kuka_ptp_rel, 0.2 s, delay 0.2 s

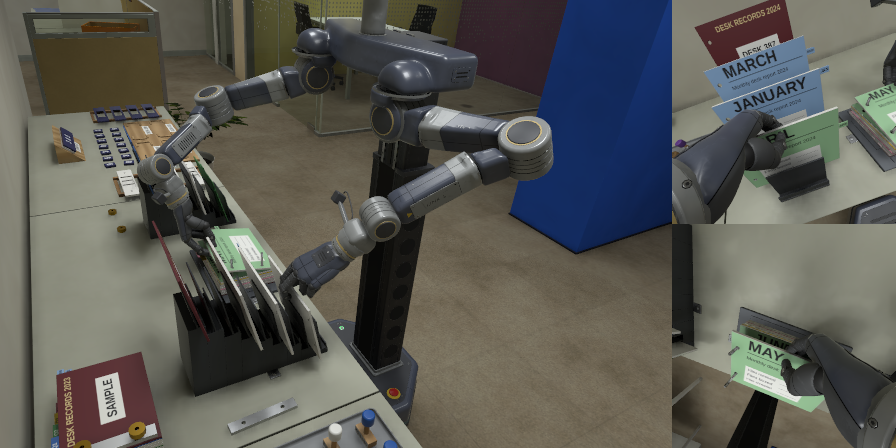R joints 15 71 -97 51 109 -84 52, 441 -11 108, -84 39 -38, 40 -2 -92, 7, tips 21 65 109, 21 87 126, 3 87 126, -10 38 59, -21 38 55. L joints 103 91 -124 117 86 -17 17, 361 315 156, 3 -37 -93, -100 -4 -2, 0, tips 22 -69 108, 21 -83 125, 4 -81 126, -10 -38 58, -21 -37 55. Torso joints 632. Base. Camera 742 1070 795, -45 -74 -49, -87 48 6

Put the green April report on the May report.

R: PTP_REL {A1 0.03, A2 0.01, A3 -0.01, A4 0.06, A5 -0.01, A6 0.01, A7 0.03}
R: GRIP(4.9)
R: SET_middle({middle_x 0.2, middle_y -0.8, middle_z 0.0})
L: SET_thumb({thumb_x 2.2, thumb_y -7.8, thumb_z -8.3})
L: SET_index({index_x 0.4, index_y 4.1, index_z -0.6})
L: SET_middle({middle_x 0.0, middle_y 3.9, middle_z -0.2})
